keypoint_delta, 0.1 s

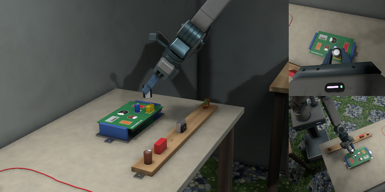R -8 369 1101, -63 77 10, 16 1 99, 28. Camera 490, -2 34 94, 100 4 0

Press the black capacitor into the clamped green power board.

R468500485507499555505498498
